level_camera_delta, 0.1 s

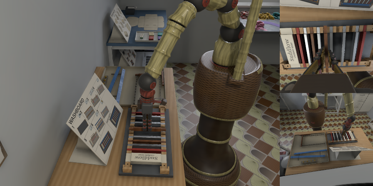R 28 857 887, 1 100 1, 5 -1 100, 11. Base. Camera 950, -1 59 81, 100 1 0

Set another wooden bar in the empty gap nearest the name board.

R499514496499500500489 B500500500
